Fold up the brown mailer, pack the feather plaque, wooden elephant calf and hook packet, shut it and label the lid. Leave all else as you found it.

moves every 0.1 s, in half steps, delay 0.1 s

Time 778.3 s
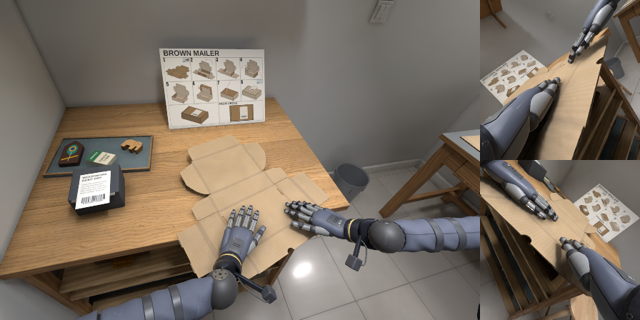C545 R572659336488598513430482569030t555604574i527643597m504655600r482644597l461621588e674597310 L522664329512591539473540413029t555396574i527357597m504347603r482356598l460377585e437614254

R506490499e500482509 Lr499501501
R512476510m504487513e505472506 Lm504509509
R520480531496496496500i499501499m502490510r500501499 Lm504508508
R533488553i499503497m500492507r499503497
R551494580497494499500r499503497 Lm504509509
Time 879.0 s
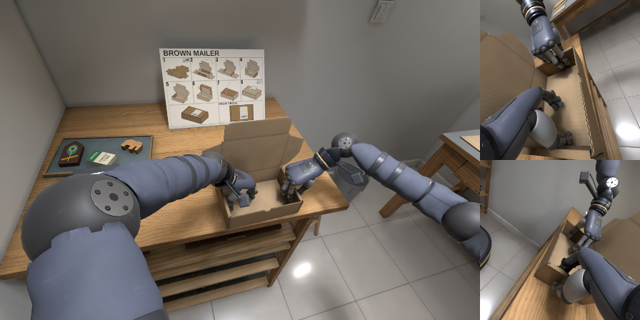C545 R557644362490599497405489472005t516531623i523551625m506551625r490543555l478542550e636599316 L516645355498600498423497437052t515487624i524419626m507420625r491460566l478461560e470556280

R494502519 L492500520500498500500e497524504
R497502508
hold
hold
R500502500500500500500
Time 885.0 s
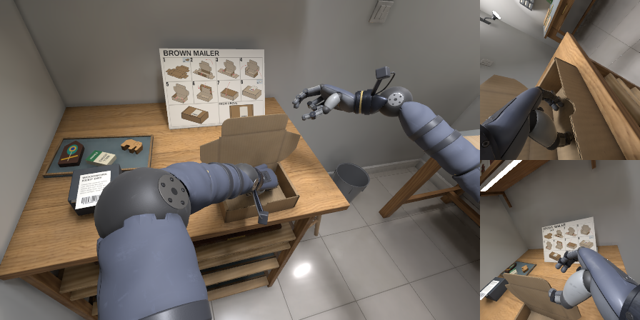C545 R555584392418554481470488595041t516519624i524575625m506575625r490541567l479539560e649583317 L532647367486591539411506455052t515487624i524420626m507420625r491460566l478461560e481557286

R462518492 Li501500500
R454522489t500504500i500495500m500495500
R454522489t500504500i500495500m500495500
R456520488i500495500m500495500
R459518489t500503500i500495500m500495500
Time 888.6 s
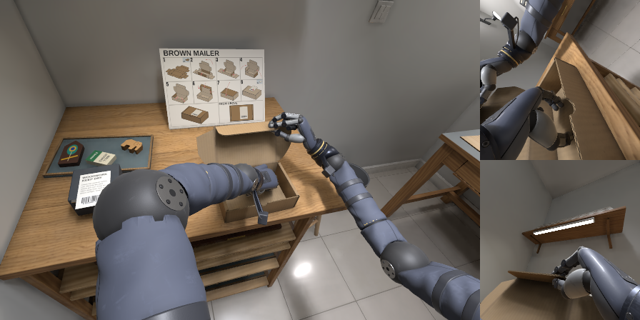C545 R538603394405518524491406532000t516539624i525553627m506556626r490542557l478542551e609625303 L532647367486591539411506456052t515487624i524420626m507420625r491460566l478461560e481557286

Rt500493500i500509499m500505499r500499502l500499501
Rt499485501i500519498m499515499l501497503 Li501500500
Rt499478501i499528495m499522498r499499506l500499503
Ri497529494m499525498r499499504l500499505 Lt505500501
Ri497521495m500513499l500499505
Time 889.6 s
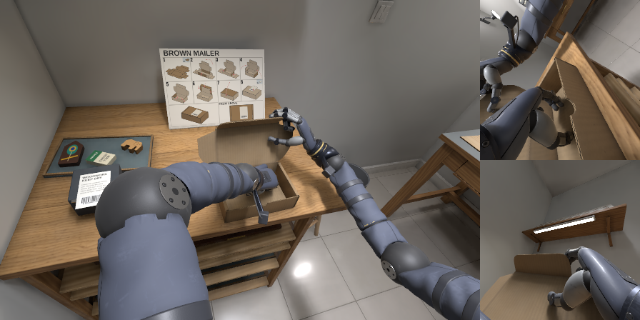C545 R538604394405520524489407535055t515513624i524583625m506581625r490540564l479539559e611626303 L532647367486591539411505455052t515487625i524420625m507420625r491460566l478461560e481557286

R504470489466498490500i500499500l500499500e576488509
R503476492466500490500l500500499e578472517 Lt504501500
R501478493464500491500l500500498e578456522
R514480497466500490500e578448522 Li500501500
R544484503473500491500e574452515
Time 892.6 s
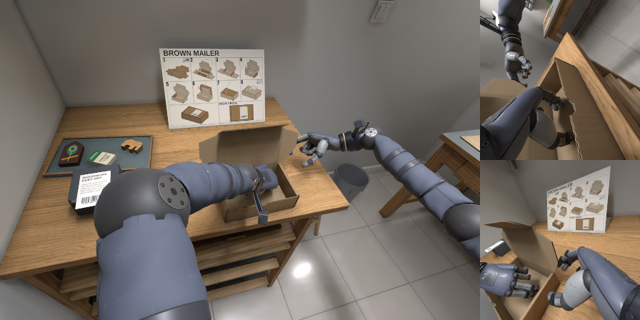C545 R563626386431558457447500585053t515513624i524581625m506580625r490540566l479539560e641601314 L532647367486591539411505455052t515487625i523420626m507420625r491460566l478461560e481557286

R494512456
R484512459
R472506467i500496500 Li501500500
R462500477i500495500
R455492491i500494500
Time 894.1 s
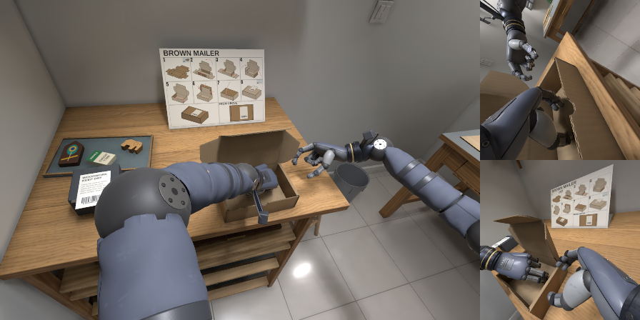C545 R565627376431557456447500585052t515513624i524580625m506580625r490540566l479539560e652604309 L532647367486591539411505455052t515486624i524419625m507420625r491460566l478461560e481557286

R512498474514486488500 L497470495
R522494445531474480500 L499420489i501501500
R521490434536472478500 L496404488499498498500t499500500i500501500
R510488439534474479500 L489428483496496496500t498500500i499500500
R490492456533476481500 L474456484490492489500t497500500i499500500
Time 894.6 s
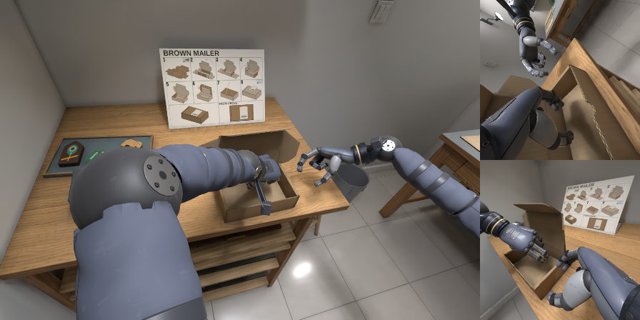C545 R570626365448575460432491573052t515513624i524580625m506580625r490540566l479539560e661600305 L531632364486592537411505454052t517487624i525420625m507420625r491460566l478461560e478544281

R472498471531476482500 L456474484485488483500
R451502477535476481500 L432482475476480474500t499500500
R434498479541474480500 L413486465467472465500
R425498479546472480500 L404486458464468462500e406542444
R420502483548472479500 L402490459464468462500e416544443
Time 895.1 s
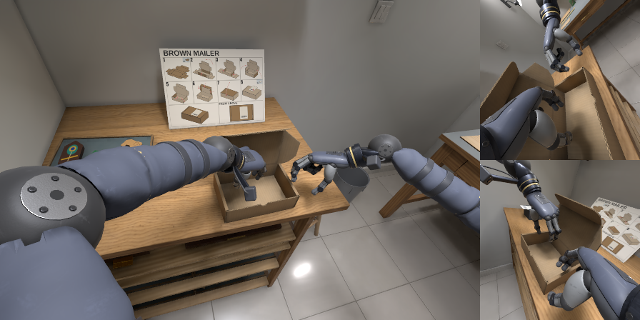C545 R559626358471594482415483549052t515513624i524580625m506580625r490540566l479539560e655598310 L515626356504599516424513437052t515487624i524420625m507420625r491460566l478461560e457550270

R420508492546470480500 L407494470465468461500e435542450
R424512500545466482500 L418498478467466460500e453534459
R425516506543464483500 L427500487467464460500e465530466
R426518512541462484500 L433504495468464462500e475534477
R429522515539464485500 L436506502468464462500
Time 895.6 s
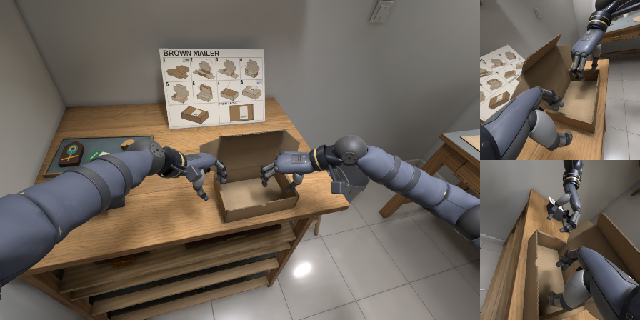C545 R540629358487598514403485516052t515513624i524580625m506580625r490540566l479539560e641597316 L495624348536593493451513414052t515487624i524420625m507420625r491460566l478461560e445558259

R436526514534468488500 L441508507471462463500
R453530512525476492500 L450508516478464464500
R472536511517484494500e470502503 L459508529483466466500
R486554512510492497500 L468510552489466463500
R493568512 L475510568493464463500
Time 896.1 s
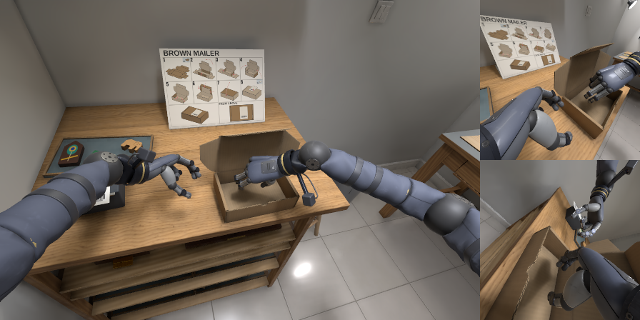C545 R525638363490591539401496486052t515513624i524580625m506580625r490540566l479539560e625598319 L480625353572569493489501401052t515487624i524420625m507420625r491460566l478461560e443571259

R497564508 L484510548497474475500
R499542503 L495504518
R504522498
hold
Rt503501501i502501501 L500502504
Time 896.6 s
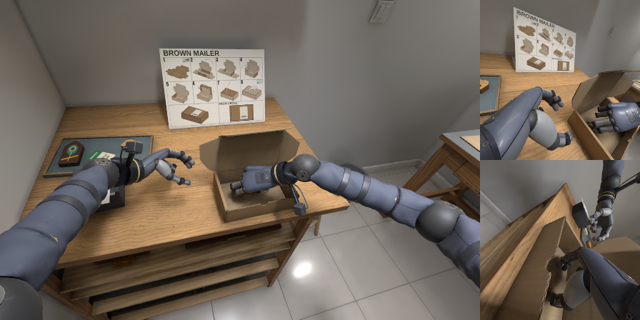C545 R524647364489591540401494486052t513513624i522580625m506580625r490540566l479539560e624603317 L477626361582557504504500400052t515487624i524420625m507420625r491460566l478461560e445576261

hold
Rt504501501
hold
Rt504500500i503502500
Rt505500500 L498504505
hold
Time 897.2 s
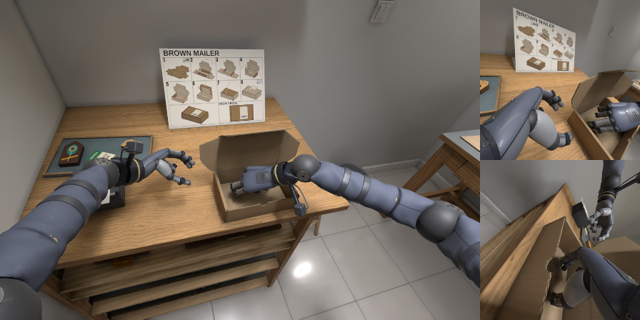C545 R524647364489591541401494486052t513513624i523580625m506580625r490540566l479539560e624603317 L477626362582557504504500400052t515487624i524420625m507420625r491460566l478461560e445576262

Ri503502501
Rt505500500
Rt505500501
L510502511
L529502528
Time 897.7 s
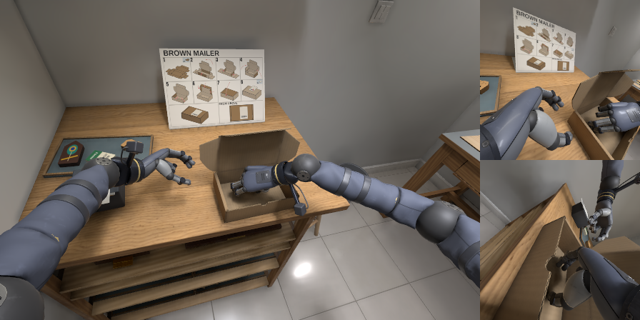C545 R524647365489591541401494486052t514513625i524580626m506580625r490540566l479539560e624603317 L478626363582557504504500400052t515487624i524420625m507420625r491460566l478461560e446576262

Rt505500500 L537504531
Ri503503500 L529504514
Rt506500500 L519502493
L515500472
L516502461
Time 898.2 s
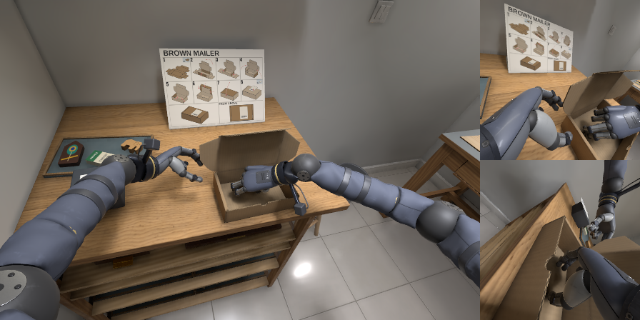C545 R524647365489591541401494486052t515514624i524580625m506580625r490540566l479539560e624602317 L486626363582557504504500400052t515487624i524419625m507420625r491460566l478461560e446575263

L520506459
Ri502503500 L526510463
L534510470i500503500
Ri501503501 L542508481i500504500
L545502496i500505500
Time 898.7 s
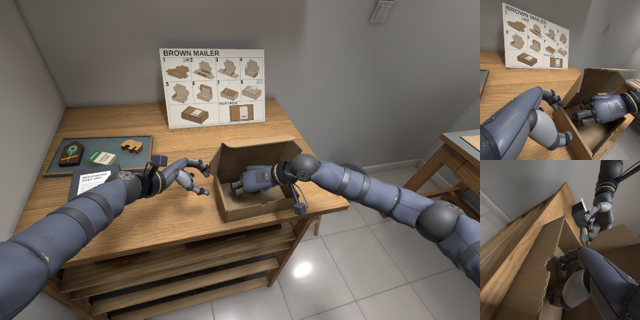C545 R524647365489591541401495486052t515513624i524580625m506580625r490540566l479539560e624602317 L493627354582557505505500400053t515487624i523417625m507420625r491460566l478461560e441573256

L545496509
Ri502504500 L539490521i501505500
Ri502504500 L522492518i501503500
Ri502504500 L495500498
L466508485i501499500
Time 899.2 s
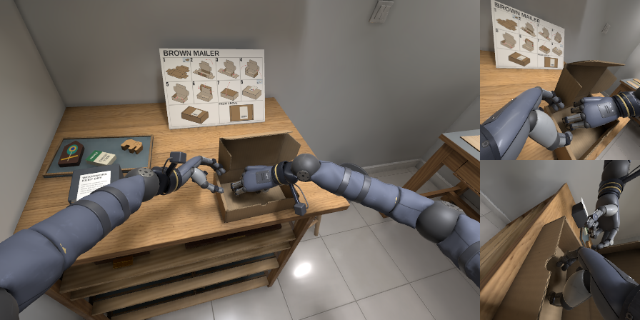C545 R524647365489591541401494486051t515514624i524580625m506580625r490540566l479539560e624602317 L500625356582557504505500400050t515487624i523424625m507420625r491460566l478461560e443571259

L444510485i501498501
Rt506499500 L449508492i501497501
L473504500i500497500
hold
hold
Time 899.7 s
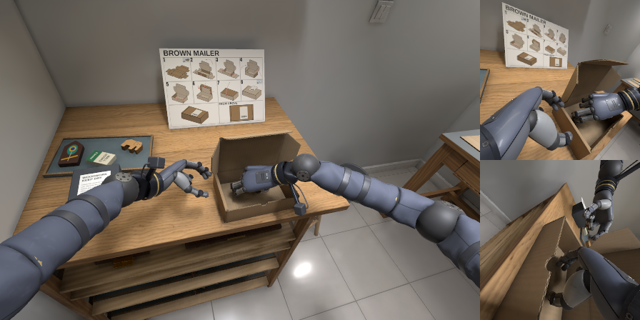C545 R524647365489591541401494485052t515514624i524580625m506580625r490540566l479539560e624602317 L490627353582557504504500400052t515487624i524420625m507420625r491460566l478461560e440572254

hold
R503470487t506493500i502509500m500505500 L488494521505494502500t500507500i500493500m500492500
R507424479t506492500i502510500 L477482543513486503500t500508500i500492500
R512408483496504502500t499494500i499504500 L468470553517478503500
R520430486492506502500t496499500i498498500 L459464556520472504500
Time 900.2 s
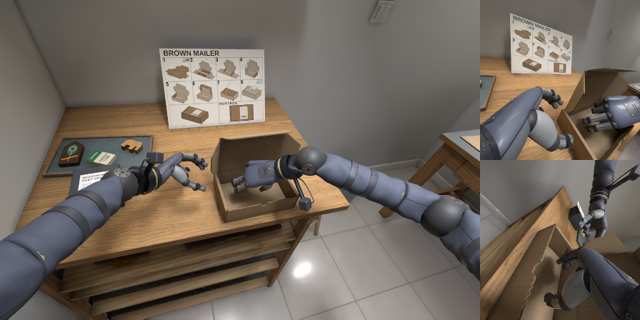C545 R525637362490591540401495486064t520508624i526589625m506585625r490540566l479539560e626599319 L487624360581558513511506401065t515493624i524413625m507413625r491460566l478461560e441573255

R529452490485510505500t495501500 L446458562522468505500
R542468495477518507500 L434454566522464505500
R561480497467526510500i500499500e556492490 L421452566521458507500
R576486496458532514500 L410450562521454507500
R586488498454536516500 L399448552519450506500
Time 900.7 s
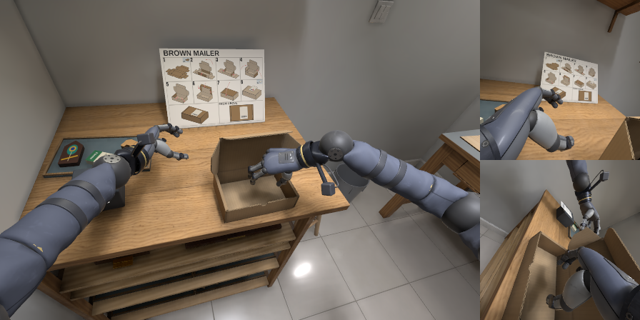C545 R537627359489597520401487505063t515508624i524586625m506585625r490540566l479539560e635595318 L468612379566556550543527414067t515494624i524412625m507412625r491460566l478461560e441575256

R585488500454536516500 L388452544514446506500
R580486509454534516500 L379460531510444506500
R577488520452532515500 L375468517506444504500
R573488531449528514500 L372478503500444500500
R569486540449528514500 L373490491493442499500
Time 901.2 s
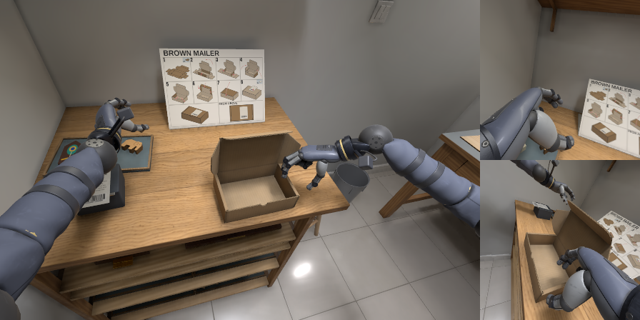C545 R559623361474595482411484544063t515508624i524586625m506585625r490540566l479539560e653596312 L434600388530552580577537448067t515494624i524412625m507412625r491460566l478461560e443573258

R561486543451526513500 L378502475487444497500
R553488543457524512500e501490502 L388514464484446495500
R534488541469522509500 L398524452479450490500
R514488542479520503500 L413532445478454486500
R486486549489518501500 L426540441474458484500
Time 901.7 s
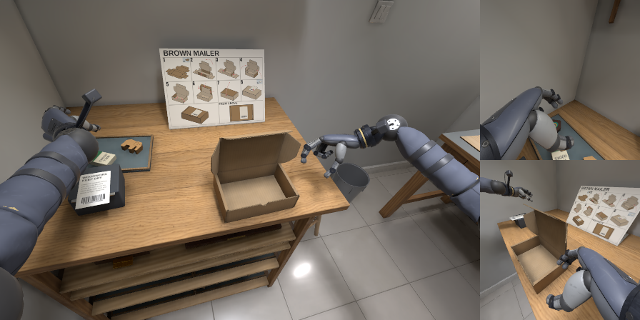C545 R572618372457578455426497567063t515508624i524586625m506585625r490540566l479539560e654594312 L402604379492563578596527488067t515494624i524412625m507412625r491460566l478461560e445566261

R466484562499516498500 L441546440473464482500
R444482577506518495500 L457548441472470480500
R431480585509522491500 L466546441474474479500e503500505
R424478586511522490500 L478540446477478480500
R429478582512520492500 L488534453480482483500
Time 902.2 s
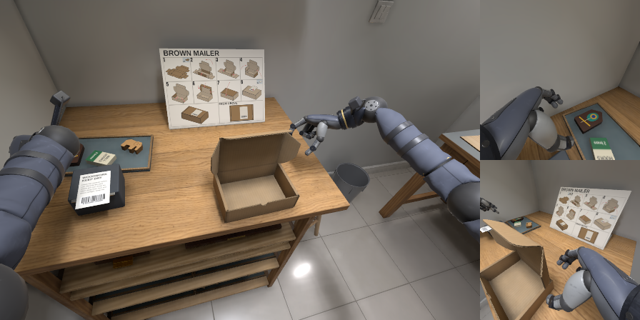C545 R558614392452580464439499579063t515508624i524586625m506585625r490540566l479539560e636588320 L388617361485581556599509513067t515494624i524412625m507412625r491460566l478461560e446567262

R455486553509514496500 L494532461481486485500
R483496520 L496524469485490487500
R500500504 L503512483492494493500
hold
L502500499
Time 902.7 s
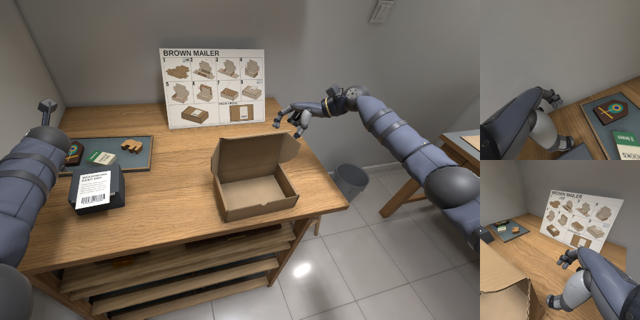C545 R550611401452583471445497584063t515508624i524586625m506585625r490540566l479539560e619581323 L387623352490589544597500523067t515494624i524412625m507412625r491460566l478461560e446568262

hold
L497500499
hold
R504498498
R503498496
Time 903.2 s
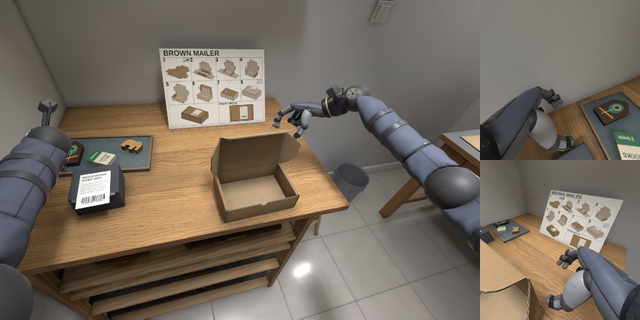C545 R551611401452583472445497584063t515508624i524586625m506585625r490540566l479539560e620582323 L387623352490589544597500523067t515494624i524412625m507412625r491460566l478461560e446569262

R501498497
hold
hold
hold
B504500500
B515500500
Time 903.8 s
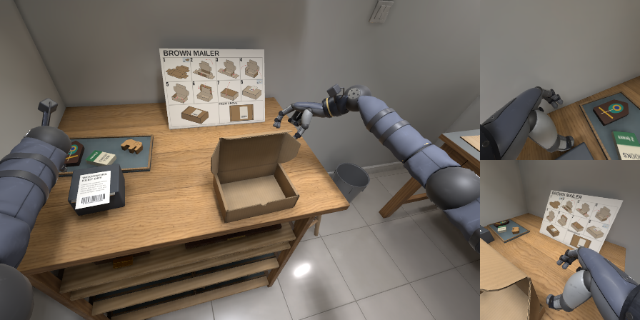C545 R551611401452583472445497584063t515508624i524586625m506585625r490540566l479539560e621582323 L387623352489589544597500523067t515494624i524412625m507412625r491460566l478461560e446569262

B529500500
B541500500
B549500500
B553500501
B552500501
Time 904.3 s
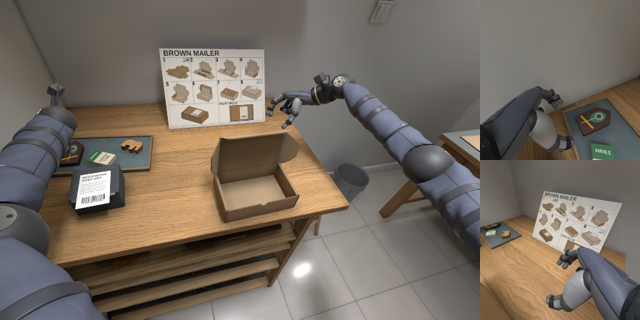C545 R544611423452583472445497584063t515508624i524586625m506585625r490540566l479539560e614582345 L380624375490589544597500523067t515494624i524412625m507412625r491460566l478461560e439569284

B546500500
B537500500
B525500500
B511500500
hold
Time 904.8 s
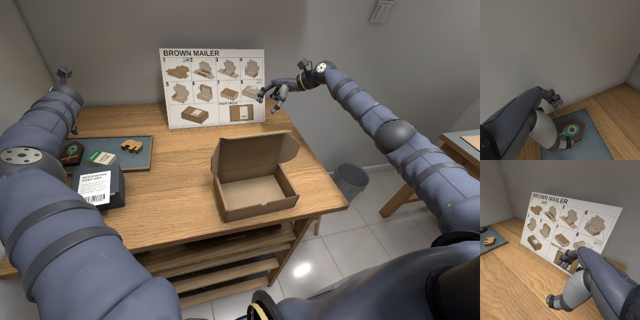C545 R539612441452583471445497583063t515508624i524586625m506585625r490540566l479539560e609582362 L375624392490589544597500523067t515494624i524412625m507412625r491460566l478461560e434569301

hold
hold
hold
hold
hold
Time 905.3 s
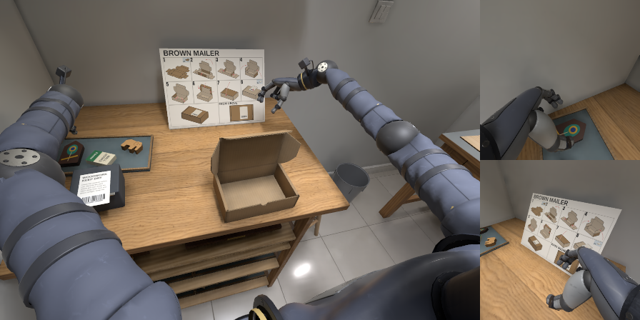C545 R539611440452583471445497583063t515508624i524586625m506585625r490540566l479539560e609582362 L375624391490589544597500523067t515494624i524412625m507412625r491460566l478461560e434569301

hold
hold
hold
L500526500
L502550499
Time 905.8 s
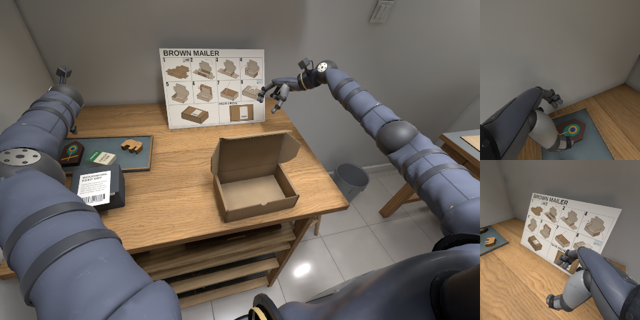C545 R539611439452583472445497583063t515508624i524586625m506585625r490540566l479539560e609582362 L375625391489589544597500523067t515494624i524412625m507412625r491460566l478461560e434570301

L503558496
L503554496
L503548496
L502544499
L502542499
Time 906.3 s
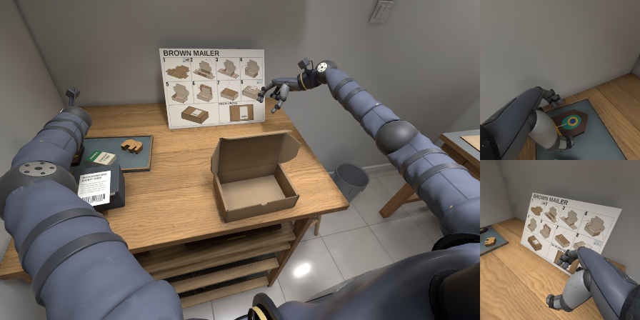C545 R539611439452583472445497583063t515508624i524586625m506585625r490540566l479539560e609582362 L376639390489589544597500523067t515494624i524412625m507412625r491460566l478461560e435576302

L500536500
L500522500
hold
hold
hold
Lm499500500
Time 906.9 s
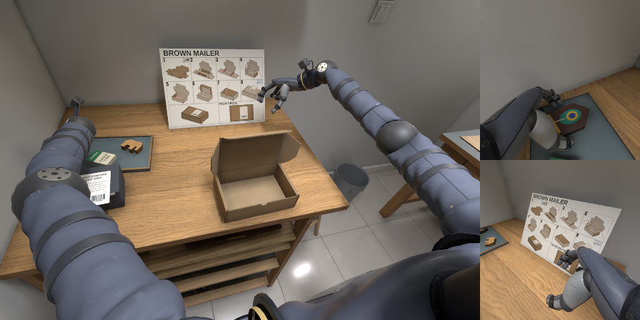C545 R539611439452583472445497583063t515508624i524586625m506585625r490540566l479539560e609582362 L376645390489589544597500523068t515495624i524412625m507412625r491460566l478461560e438581304

hold
Lt500494500i499505500m499505500
Lt500494500m500505500
Li500505500
Lt500495500i500505500m500505500
Li500505500m500505500
Lt500496500i500505500m500505500
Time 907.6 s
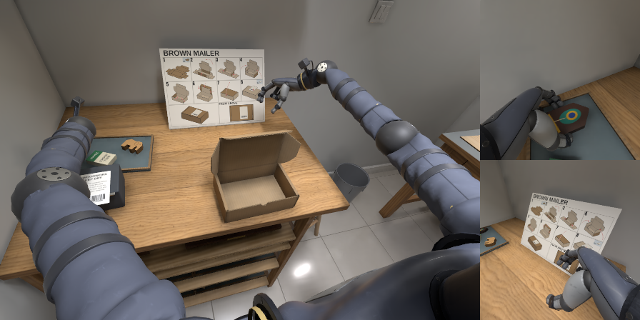C545 R539611439452583472445497583063t515508624i524586625m506585625r490540566l479539560e609582362 L376645390489589544597500523055t515488624i524419625m507417625r491460566l478461560e438581304

Lt500501500i500499500m500505500
Li500499500m500501500
Lt500493500i500503500m499502500r500500499
Lt501485498i499507499m499504499r500500497l500500497
Lt501481498i499509499m499507499l501500497
Li499509499m500508499r500500497
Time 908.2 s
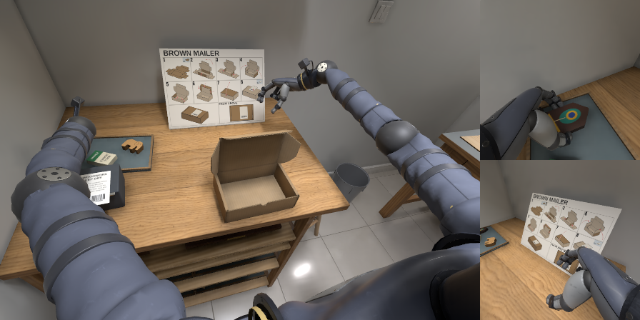C545 R539611439452583472445497583063t515508624i524586625m506585625r490540566l479539560e609582362 L376645390489589544597500523051t515486624i523420625m506420625r491460564l479461557e438581304

Lt501482497i500511499m500509498r500500497l501499498
Ll500500498
Li499510499r500500497l500500498
Lr499500497l500500498
hold
Lr500499497l500499498
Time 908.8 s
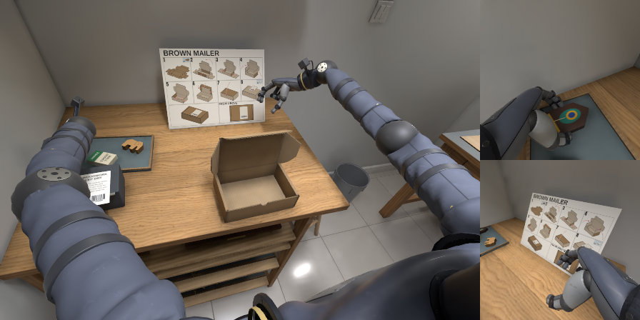C545 R539611439452583472445497583063t515508624i524586625m506585625r490540566l479539560e609582362 L376645390489589544597500523051t515486624i524421625m507420625r490460559l479460553e438581304

hold
hold
L499484498r499499499l500499499
L499456498
L500434500e485456487
L500426500r500498499l500500499e488454488
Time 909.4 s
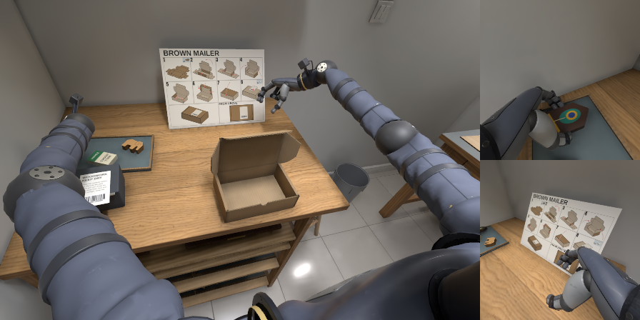C545 R539611440452583472445497583063t515508624i524586625m506585625r490540566l479539560e609582362 L376641390489589544597500523051t515486624i524421625m506420625r490459557l478458552e436578302

L504434498500502500500e484460486
L509446496499504498500
L516460492499508498500
L526474485500514500500
L546486475500522500500
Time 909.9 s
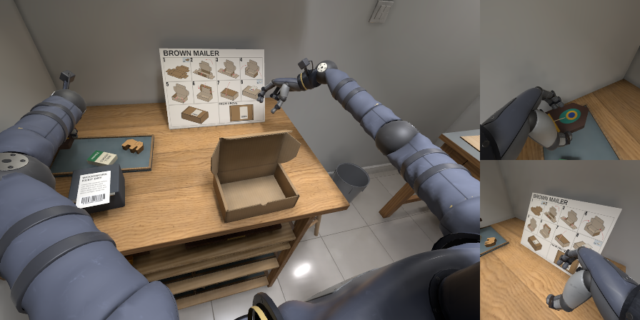C545 R539611440452583472445497583063t515508624i524586625m506585625r490540566l479539560e609582362 L378625389491589544598500520051t515486624i524421625m506420625r490457556l478458551e431568297

L569492464500534500500
L587498455500542500500e456480406
L600500449500546500500e463486411
L605500446499550498500e469494410
L606500448501552497500e475504418
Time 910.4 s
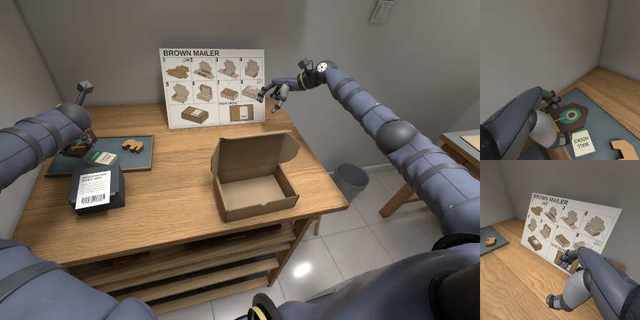C545 R539611439452583471445497583063t515508624i524586625m506585625r490540566l479539560e609582362 L402623378507589544599501483051t515486624i524421625m506420625r490457556l478458551e419562271

L606500448499552498500e483508428
L606498448500552500500e488506435
L606500448500550500500
L607502450499548498500
L609502449499544498500
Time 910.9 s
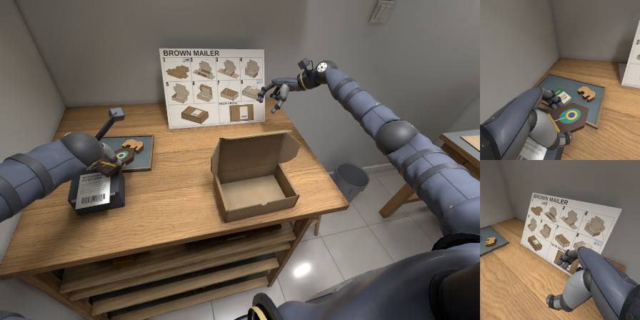C545 R539611439452583471445497583063t515508624i524586625m506585625r490540566l479539560e609582362 L432623363527589536580500440051t515486624i524421625m506420625r490457556l478458551e416564253

L608504447499542498500
L607506450499538498500
L607508450500534500500
L607508450500534500500e500498496
L607508450499534498500e500496504
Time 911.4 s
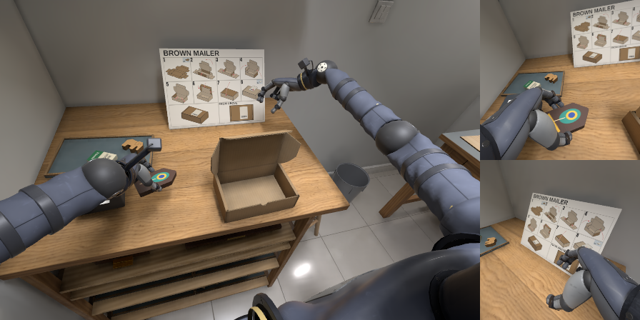C545 R539611439452583472445497583063t515508624i524586625m506585625r490540566l479539560e609582362 L462624349538589524553500415051t515486624i524421625m506420625r490457556l478458551e416566248

L605506455499530498500e501496520
L600506468499524498500e503494543
L595504484500518500500
L597504503500512500500
L603502518499506498500
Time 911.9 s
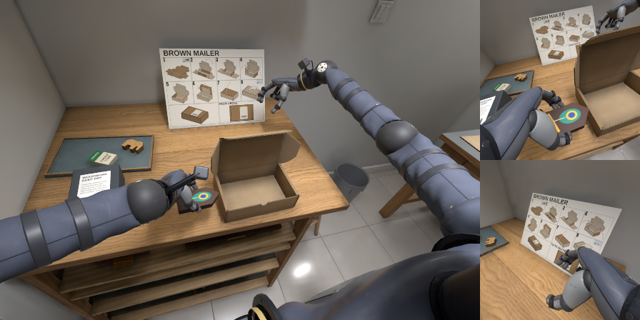C545 R539611439452583472445497583063t515508624i524586625m506585625r490540566l479539560e609582362 L490626340543589515532500405051t515486624i524421625m506420625r490457556l478458551e417565263

L610500528e541492638
L609500535500502500500e561492642
L599500538e565500622
L585502536e567504601
L570502534e559502578
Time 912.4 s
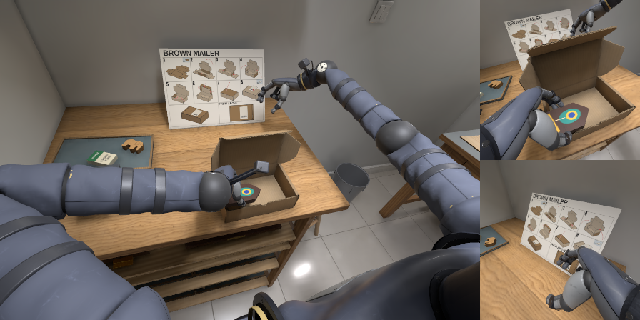C545 R539611440452583472445497584063t515508624i524586625m506585625r490540566l479539560e609582362 L516626348543589513530500404051t515486624i524421625m506420625r490457556l478458551e428564292

L562500534e556502564
L557502534e556506555
L551500531e546504544
L529500517
hold
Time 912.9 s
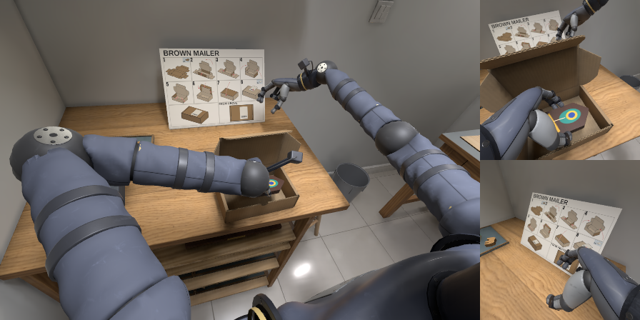C545 R539611440452583472445497583063t515508624i524586625m506585625r490540566l479539560e609582362 L534627358543589513529500404051t515486624i524421625m506420625r490457556l478458551e445565311

hold
hold
hold
hold
L501498497
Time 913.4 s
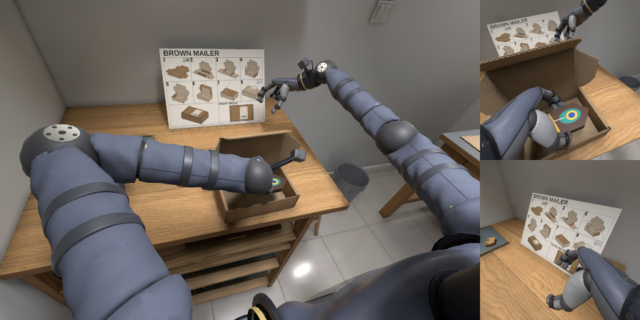C545 R539611439452583472445497583063t515508624i524586625m506585625r490540566l479539560e609582362 L534627358543589513530500404051t515486624i524421625m506420625r490457556l478458551e444565311

hold
hold
hold
L500522509500498500500
L499546516
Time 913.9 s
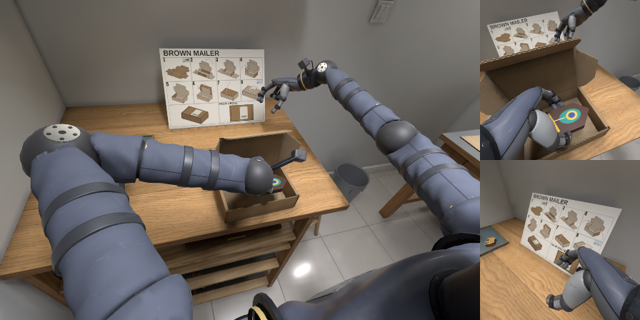C545 R539611439452583472445497583063t515508624i524586625m506585625r490540566l479539560e609582362 L534629359543589514530500405051t515486624i524421625m506420625r490457556l478458551e445566311

L498558519e506534508
L495556518
L496548511
L498540505
L499530503
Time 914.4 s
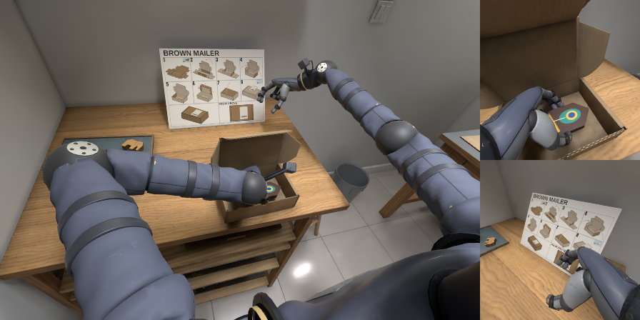C545 R539611439452583472445497583063t515508624i524586625m506585625r490540566l479539560e609582362 L534642363543589513530500405051t515486624i524421625m506420625r490457556l478458551e446574312

L498522501
L500514500
L500504500
hold
hold
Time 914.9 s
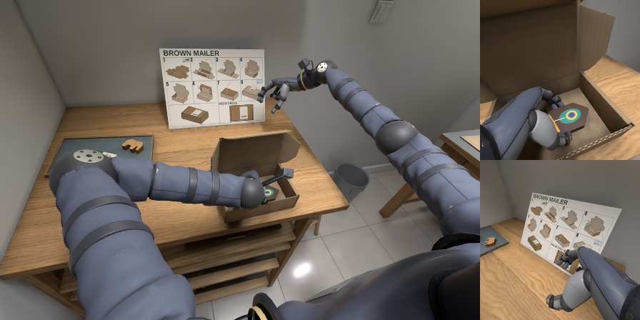C545 R539611439452583472445497583063t515508624i524586625m506585625r490540566l479539560e609582362 L534646363543589514530500405051t515486624i524421625m506420625r490457556l478458551e446578312

hold
Lt501487498i499507499m500506499
Lt500495500i500503500m500502500
Lt500501500i500499500m500499500
Lt500502500i500498500m500498500
Lt500503500i500496500m500497500
Lt500504500i500496500m500496500
Li500496500r500502504l501501504
